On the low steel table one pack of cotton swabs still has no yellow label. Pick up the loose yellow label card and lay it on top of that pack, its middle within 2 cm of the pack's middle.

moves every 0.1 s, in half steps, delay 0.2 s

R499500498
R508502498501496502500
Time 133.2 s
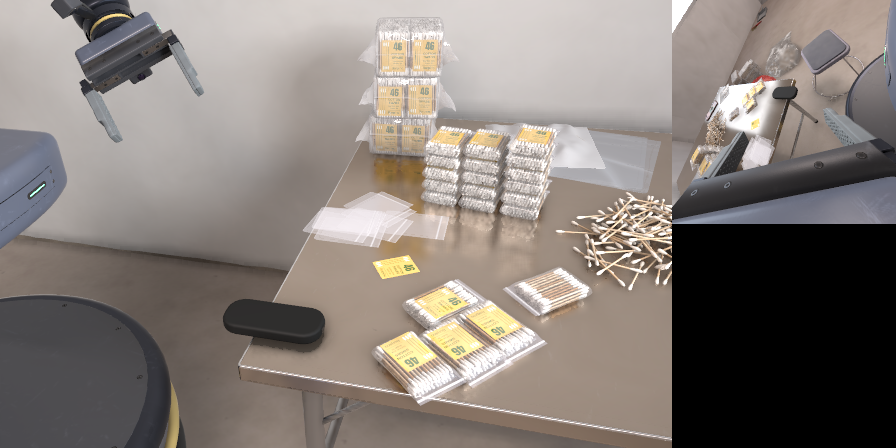C532 R440573440548556432413538470110e399462452

R520508496499488504493
R537516490501480508500
R554524486499472511496
R568530482501468515500
R573534480501468516495
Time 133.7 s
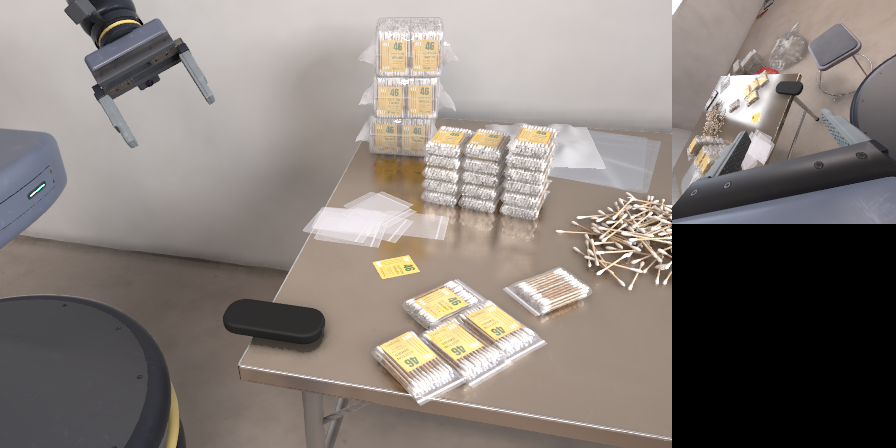C532 R447577438554559439416533457099e403462450

R577534479503468516500
R582536480506468517495
R582536480506468517500
R583536477505466515496
R581534478504466513500
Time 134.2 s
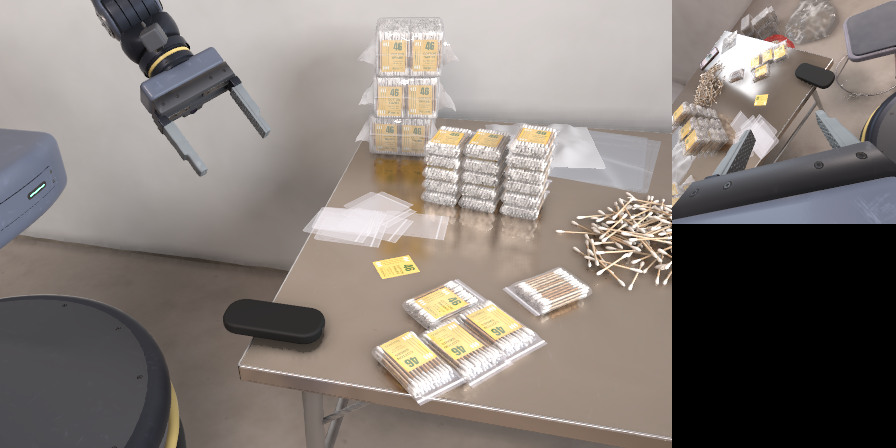C532 R469587433558570458427521435089e418465442

R580534480504466513495
R578534481502466514500
R572532483502466512496
R568530482501466510500
R562526484501464508495
